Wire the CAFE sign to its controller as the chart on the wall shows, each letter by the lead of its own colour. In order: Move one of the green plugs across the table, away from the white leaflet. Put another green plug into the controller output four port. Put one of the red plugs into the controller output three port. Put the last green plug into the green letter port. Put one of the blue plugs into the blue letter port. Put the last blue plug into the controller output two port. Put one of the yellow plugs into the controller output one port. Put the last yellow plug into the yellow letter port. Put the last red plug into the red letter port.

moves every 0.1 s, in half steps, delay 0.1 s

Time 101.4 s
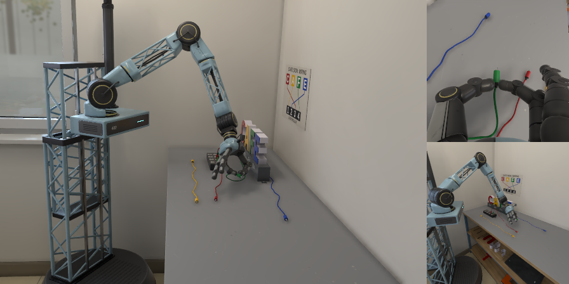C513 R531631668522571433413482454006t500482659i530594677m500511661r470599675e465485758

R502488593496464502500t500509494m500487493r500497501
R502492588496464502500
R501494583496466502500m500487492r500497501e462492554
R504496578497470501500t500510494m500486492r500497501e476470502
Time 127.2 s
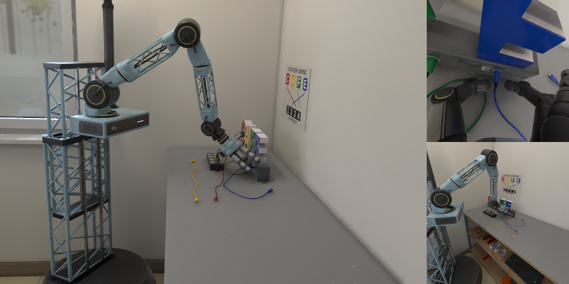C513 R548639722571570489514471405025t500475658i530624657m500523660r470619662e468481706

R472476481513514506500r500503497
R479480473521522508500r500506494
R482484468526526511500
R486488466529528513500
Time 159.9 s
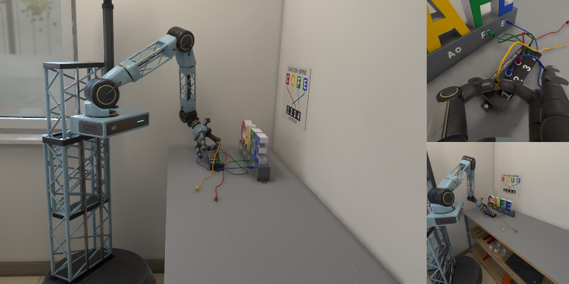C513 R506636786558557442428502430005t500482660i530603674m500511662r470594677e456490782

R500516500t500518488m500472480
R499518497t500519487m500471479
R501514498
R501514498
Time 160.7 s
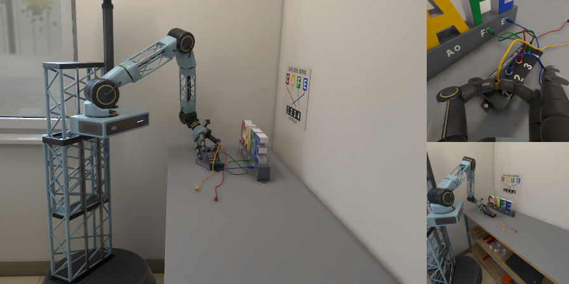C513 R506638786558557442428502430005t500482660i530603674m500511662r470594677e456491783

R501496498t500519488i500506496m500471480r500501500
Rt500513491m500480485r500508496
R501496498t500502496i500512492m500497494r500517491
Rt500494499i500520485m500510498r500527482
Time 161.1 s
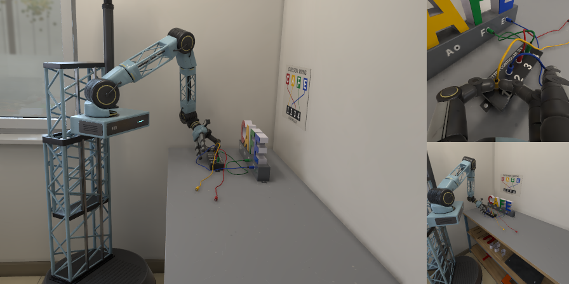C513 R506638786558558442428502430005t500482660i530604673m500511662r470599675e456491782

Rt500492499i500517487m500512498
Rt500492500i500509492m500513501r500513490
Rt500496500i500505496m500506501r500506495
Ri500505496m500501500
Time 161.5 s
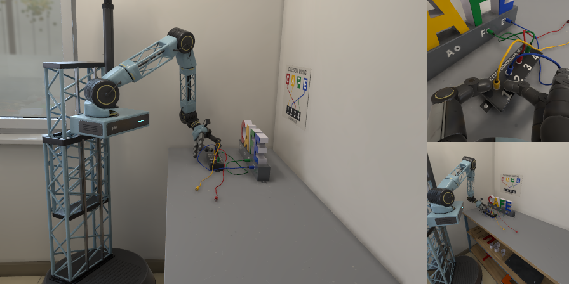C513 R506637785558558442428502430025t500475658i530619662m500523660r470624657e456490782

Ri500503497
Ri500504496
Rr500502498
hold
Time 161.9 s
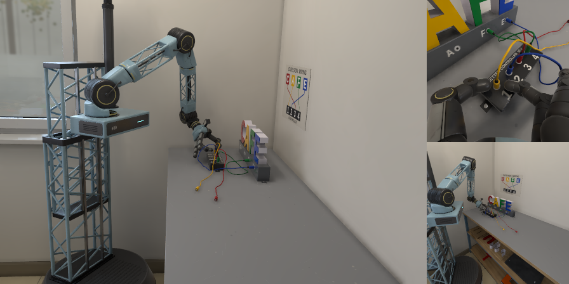C513 R506637785558558442428502430025t500475658i530624658m500523660r470623659e456490782

hold
R486490501m500501500
R471480501r500503497
R454470495
R444468484500504500500
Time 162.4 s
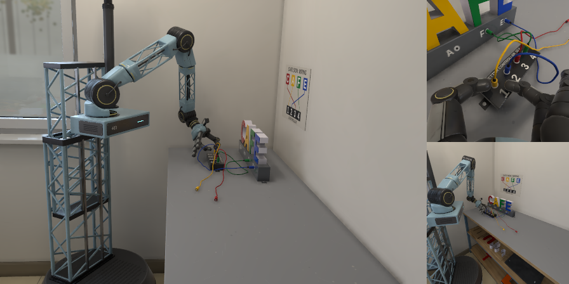C513 R502635786558558442428502430025t500475658i530625657m500523660r470623659e453487782

R432466466502508501500
R426466448502514504500
R428468430502518504500
R434474420501522505500
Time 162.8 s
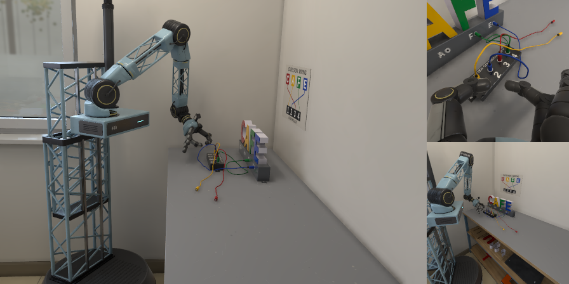C513 R488628778554559440424502435025t500475658i530625657m500523660r470622659e448477777

R442482411501526505500
R450486406503528507500
R458490400503530507500
R465494396503530507500
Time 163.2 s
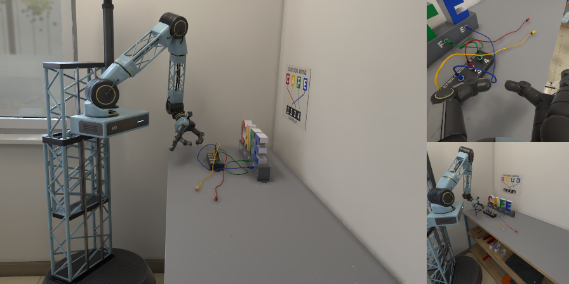C513 R476624759541562433414501448025t500475658i530625657m500524660r470622659e447470768

R474496393503530507500
R481500393503530507500
R487502391505532508500
R493504393505532508500
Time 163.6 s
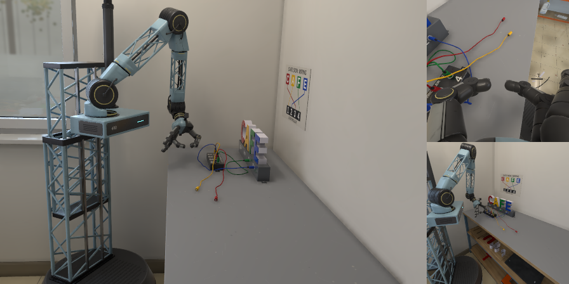C513 R470624738524565428406499467025t500475658i530625657m500524660r470622659e450466755

R500506392503530507500
R507510392503530507500
R512512392503530507500
R518514394506530506500
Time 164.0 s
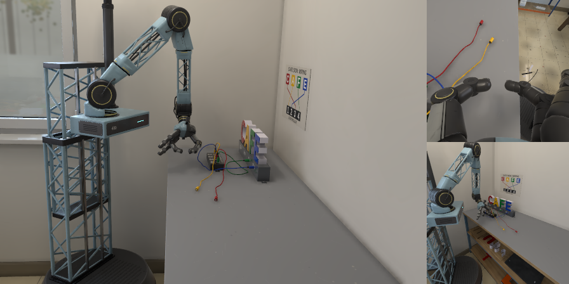C513 R470625715505568427401495489025t500475658i530625657m500524660r470622659e454466740

R526516396504528505500
R531520399504528505500
R536524403504528505500
R542526404504526505500
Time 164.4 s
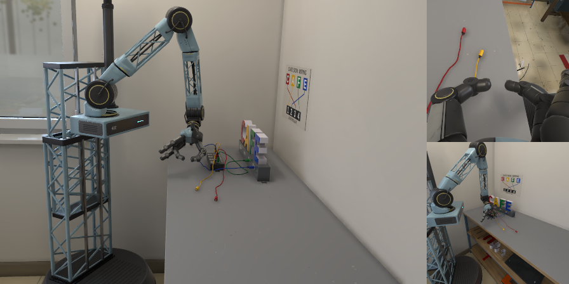C513 R475629694487570430401491509025t500475658i530625657m500524660r470622659e460470724

R547528412504524505500
R547532423502520504500
R545532438502516501500
R539530451502510501500
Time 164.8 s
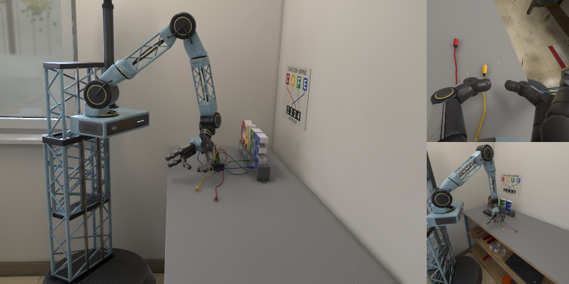C513 R484636677473571435404487526025t500475658i530625657m500524660r470622659e467478711

R527528467
R515528479
R508518491
R502506497
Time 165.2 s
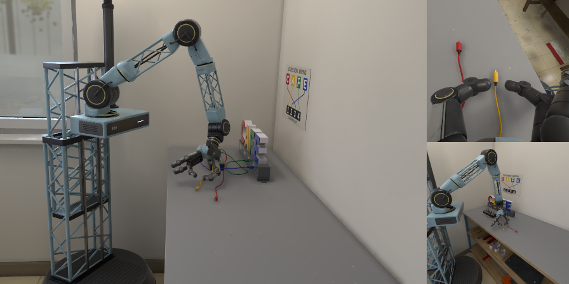C513 R489641670470571437405486529025t500475658i530625657m500524660r470622659e471483707

hold
hold
R496510500500496500500
R493524496500492500500e511512516
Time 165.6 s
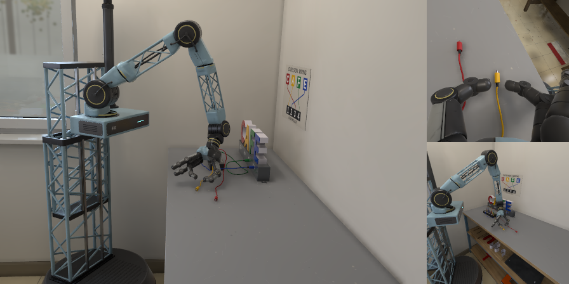C513 R489642670471571436405486528025t500475658i530625657m500524660r470622659e471484708

R491534495498490499500e515518518
R491534495499492497500e516520512
R491528495
R493520496500498500500
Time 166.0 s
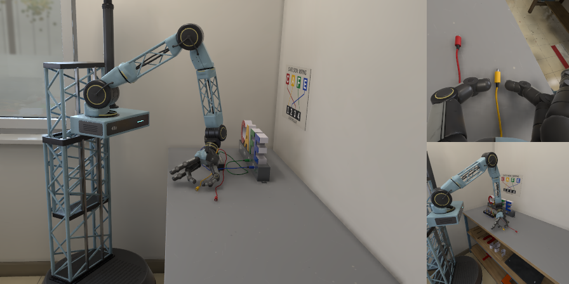C513 R487648669475571435403487523025t500475658i530625657m500524660r470622659e474488710

R498514499
R500508500
Rt500499500
R497504501
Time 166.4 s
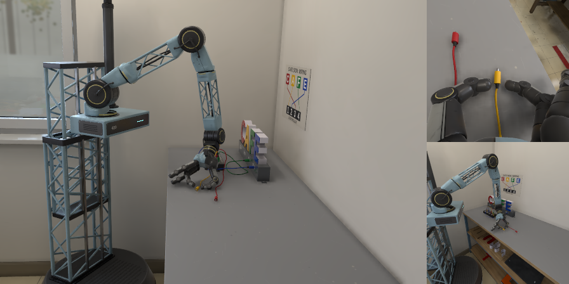C513 R487650669476571434403487522025t500475657i530625657m500524660r470622659e475489711

Rr500502498
R499504502r500503497
Rt500501501m500498500
Rt500504501m500495500r500503497
hold
Rm500495500r500502498
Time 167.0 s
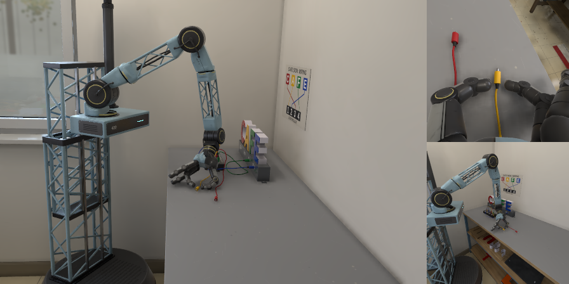C513 R487650669476571434403487522021t500477657i530625657m500521660r470622659e475489710

Rt500503500m500495500
Rt500503500m500495500
Rt500503500m500495500
Rt500504500m500495500
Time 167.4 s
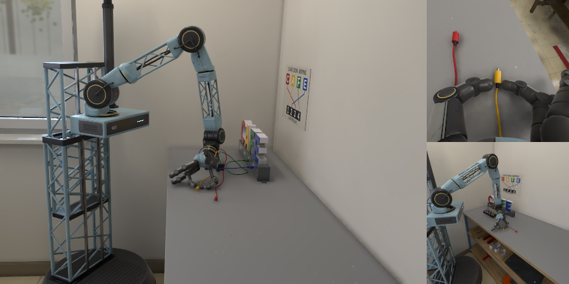C513 R487650669476571434403487522012t500480657i530625657m500515660r470622659e475489710

Rm500495500
Rt500504500m500495500
Rt500499500m500499499
Rt500505497i500496503m500490494r500501499
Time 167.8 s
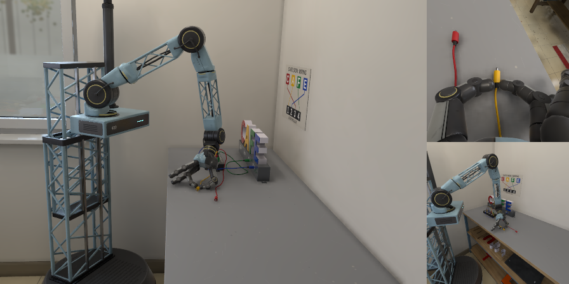C513 R487650669475571434403487522006t500482658i530625657m500512661r470622660e475489710

Rt500511493i500493506m500481487r500497502
Rt500515491i500492506m500476483r500493505
Ri500492506r500491507
Rt500517490i500492506m500474482r500491507
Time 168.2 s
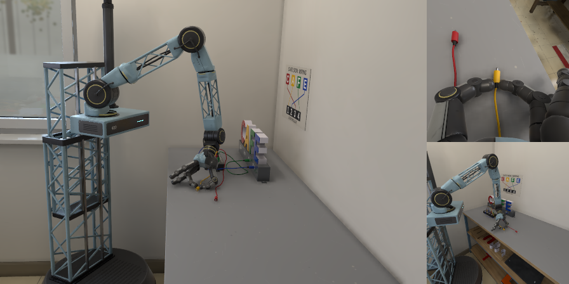C513 R487650669475571435403486522006t500482658i530617663m500511660r470618662e475489710

Ri500492505r500492506
Ri500492505m500475483r500492506
Ri500492505
Ri500492504
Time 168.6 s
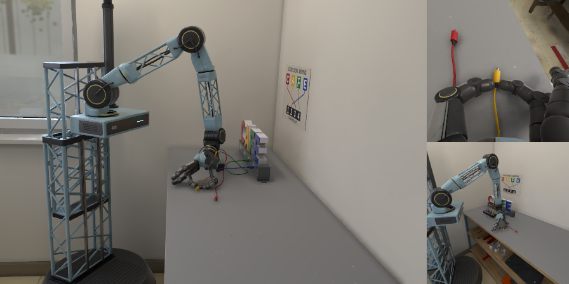C513 R487650669474571435404485522006t500482658i530608669m500511660r470615665e475489710

R501500498i500492504r500493505
R499496497i500493504
R499490497
R501484498i500496503
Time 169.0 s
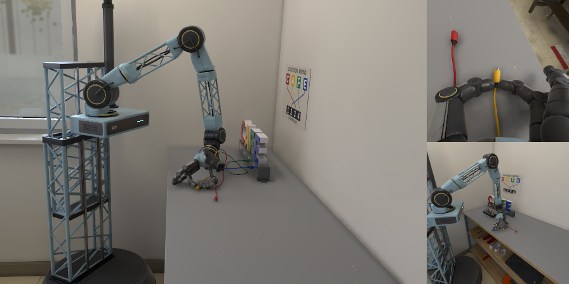C513 R487650669474571435404485522006t500482658i530599674m500511660r470612668e474488710

R503474502
R504464509
R506450520498496499500t500514491i500496501m500479486r500501499
R510438530499492502500t500511494i500496502m500484491r500499500
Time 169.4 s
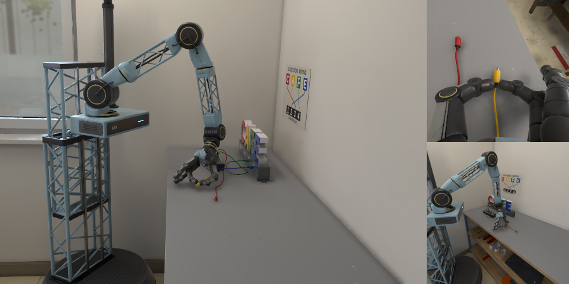C513 R487644670475571434403487522006t500482658i530596676m500511660r470605672e470482711

R515428544497482505500t500508495i500496501m500487493r500501499
R519422556494476506500t500509494i500499500m500486492r500504497
R524424568493470507500t500511493i500501499m500484490r500507496
R526430572492466509500t500512492m500481488
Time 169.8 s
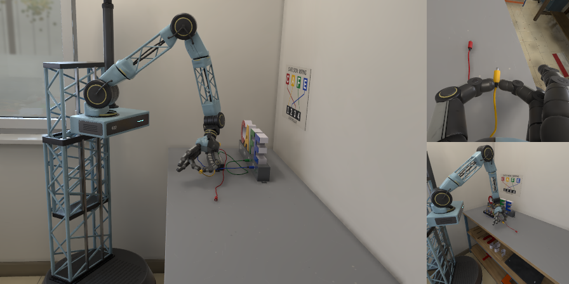C513 R491631678482570431402485511006t500482658i530591677m500511661r470600675e464474716

R527440575492464509500t500514491i500502499m500479486
R527446575490462508500t500515490m500477484
R526454577490462508500t500517489m500475482
R527460575492462509500i500501500r500501499
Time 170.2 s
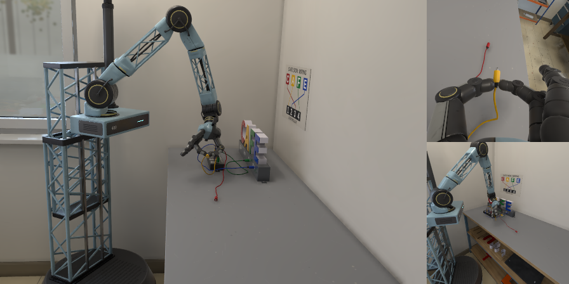C513 R497616695498564424404478483006t500482658i530594676m500511661r470607671e456465728

R529466576492464509500
R527472575492464509500
R527478575490464508500
R527482575493462507500
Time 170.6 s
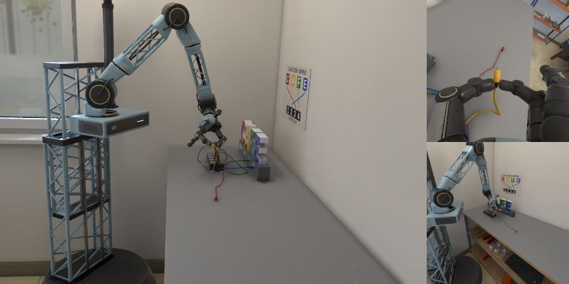C513 R503609711515561422413470460006t500482658i530595676m500511661r470603673e452463736

R529486576493462507500
R528490573493462507500
R529496576493462507500
R529500576493462507500
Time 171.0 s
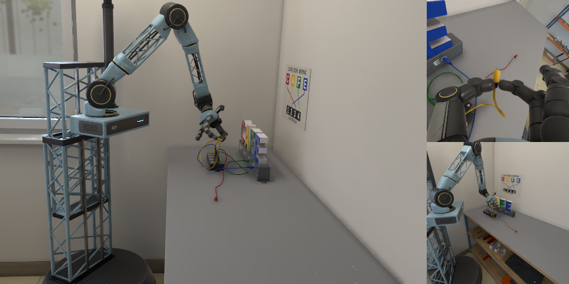C513 R510607726532558425429463441006t500482658i530595676m500511661r470603673e451463743

R527504575493464507500
R527508575492464509500
R530514574492462509500
R530518574493462507500
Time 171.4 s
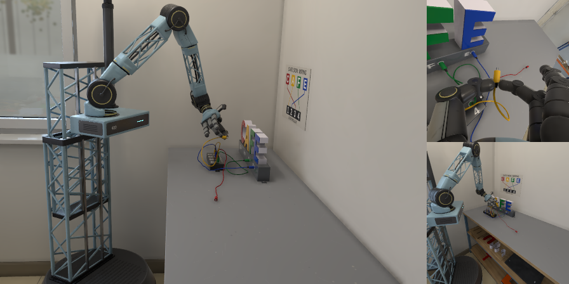C513 R516608742547557432449454427006t500482658i530595676m500511661r470603673e452466749

R528522573493462507500
R529528576493462507500
R530534574495462509500
R531540575495462509500
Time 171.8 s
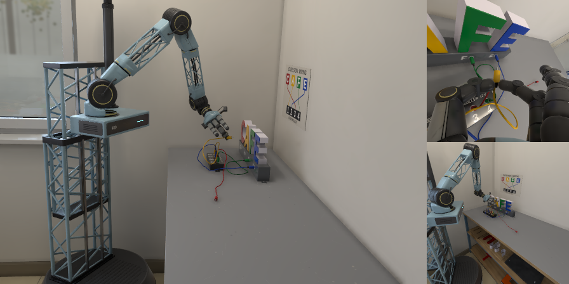C513 R523613758560557443473448419006t500482658i530595676m500511661r470603673e455470755

R531548575495462509500
R531558575495462509500
R531564568496464507500
R531566561497470505500
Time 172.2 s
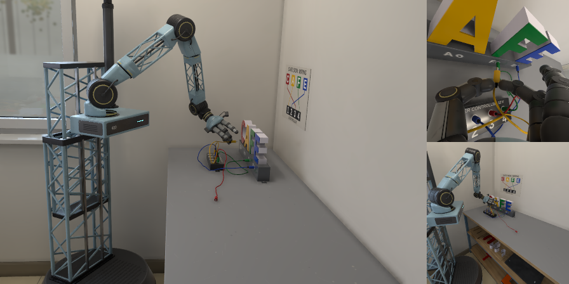C513 R529623774569559458498443418006t500482658i530595676m500511661r470603673e460479761

R526564549498478503500
R524558538499486502500
R519546523499492502500
R516534512
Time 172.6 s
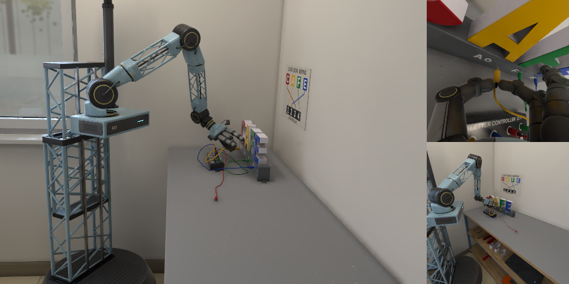C513 R535636784573559466511441420006t500482658i530595676m500511661r470603673e466490765

R510518506
Rt500514491i500498501m500479487r500504497
Rt500511493i500496502m500484491r500503498
Rt500509494i500497501m500488493
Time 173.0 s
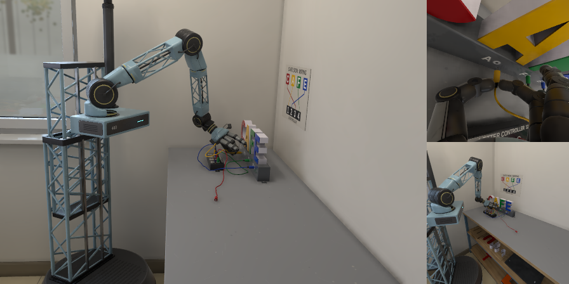C513 R537639786573560467512441420006t500482658i530594677m500511661r470602674e467492766

Ri500499500m500488493r500505497
Ri500502499
hold
hold
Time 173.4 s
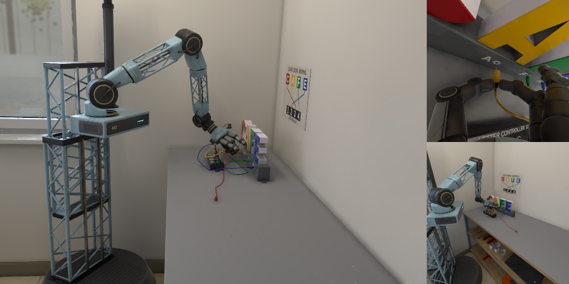C513 R537639786573560467512441420006t500482658i530592677m500511661r470605672e467492766

R504504500501502498500
R509506501
R512508500502504497500
R512504500
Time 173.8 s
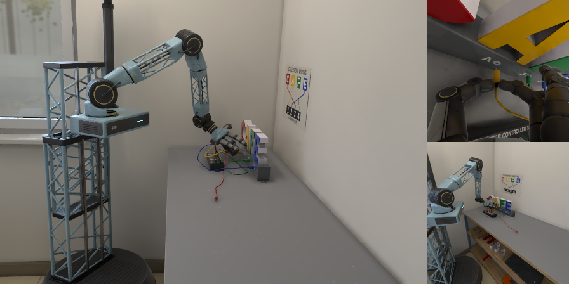C513 R538640786573559466511441420006t500482658i530593677m500511661r470606672e468494766

R509502501
R506500501
R507500500
R507500500
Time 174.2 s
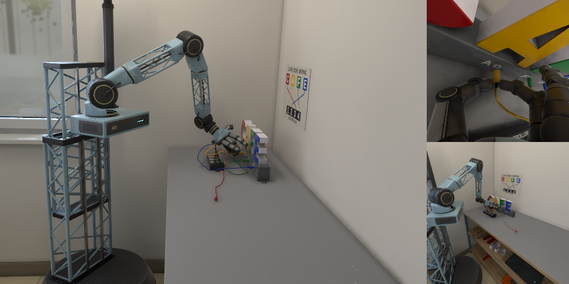C513 R540641786573559466509442419006t500482658i530593677m500511661r470606672e468495767

R507500500
R509500501e496502507
R511500502t500510494i500501499m500485491r500502498e497502505
R511498502t500512493m500482489
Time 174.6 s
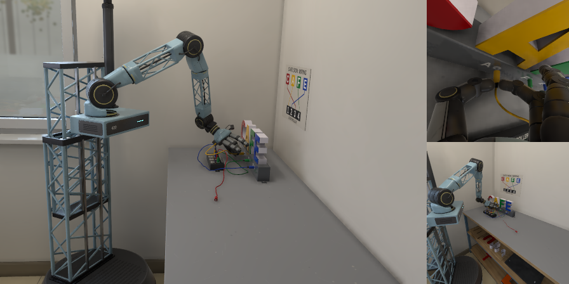C513 R541641786573559466509442419006t500482658i530593677m500511661r470606672e468495767

R513498498t500513492m500480487
R514500499t500515491i500501500m500478486
R516500500t500516490m500476484
R516500500t500517489m500474483
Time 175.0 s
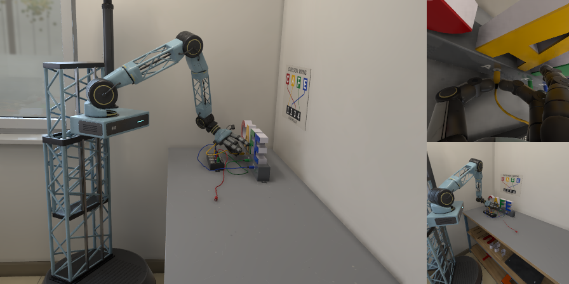C513 R542641786573559466509442419006t500482658i530595676m500511661r470602674e468495767

R517500499
hold
hold
R510500499
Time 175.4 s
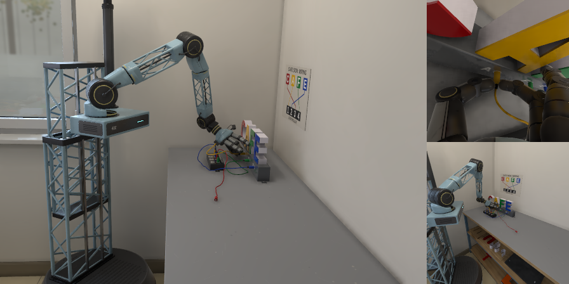C513 R543641786573559466509442419006t500482658i530595676m500511661r470602674e468495767

R507500500
R501500498
R497500498t500510494m500484491r500504498
Rt500502499m500497499r500501500
Rt500499500m500501500
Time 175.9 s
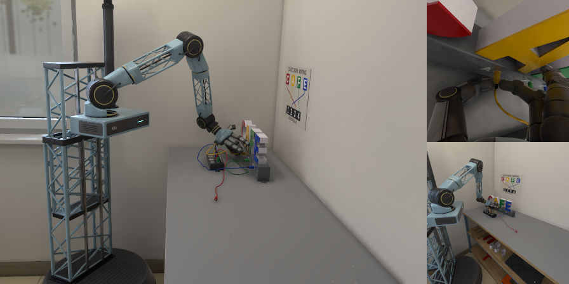C513 R543641786573559466509442419006t500482658i530595676m500511661r470603674e468495767

hold
Rt500499500m500502500
Rt500498500m500502500
Rt500495500i500505497m500505500r500506497
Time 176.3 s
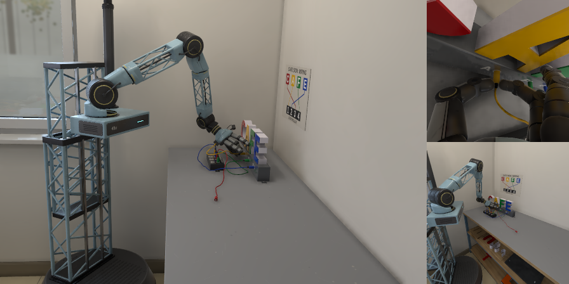C513 R543641786573559466509442419008t500481658i530595676m500513661r470600675e468495767

Rt500493500i500516492m500509500r500513491
Rt500494500i500517491m500509499r500517488
Rt500497500i500516490r500512492
Ri500513490r500512490
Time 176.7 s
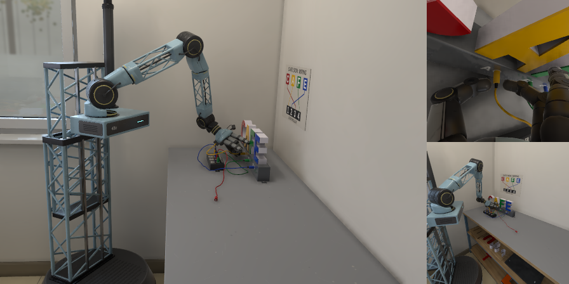C513 R543641786573559466509442419023t500475658i530611668m500522660r470616664e468495767

Ri500511491r500508493
Rt500501500i500509492r500505496
Ri500505496r500503497
Rr500505496
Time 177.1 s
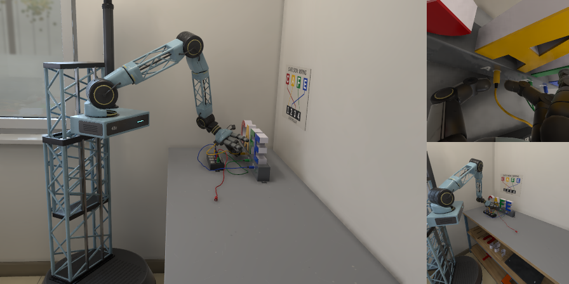C513 R543641786573559466509442419024t500475658i530622658m500523660r470621661e468495767

hold
hold
R496484500t500499500m500501500
R490468496
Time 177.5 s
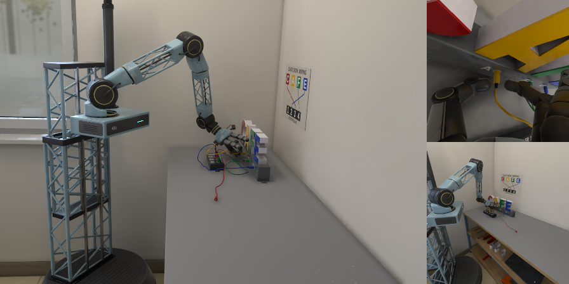C513 R542640786573559466509442419024t500475658i530624657m500523660r470624657e468494767

R485450491500502500500
R482440480501506498500
R481432462502512497500
R479428445503520495500
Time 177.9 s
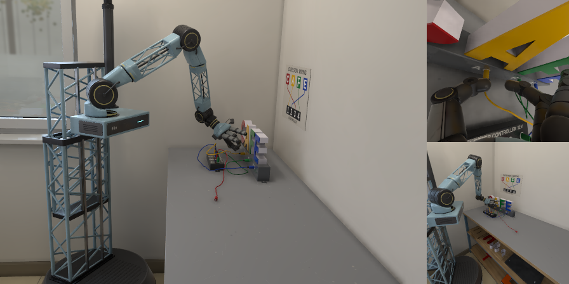C513 R539628782573558464505442418026t500475658i530624657m500523660r470624657e463484763

R478430428505528496500
R479436419506532494500
R480446413507534493500
R480456410505536491500
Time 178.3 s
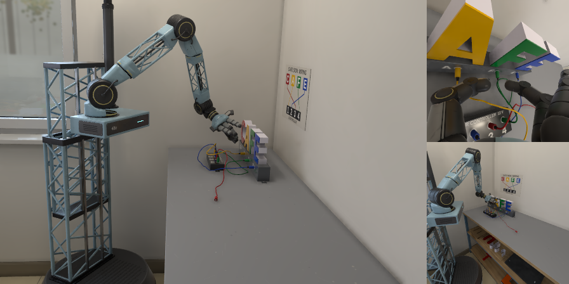C513 R534615766567557452486447417026t500475658i530624657m500524660r470624657e457473755

R482464410505538491500
R482470410507538493500
R482474410507538493500
R484480408506538494500
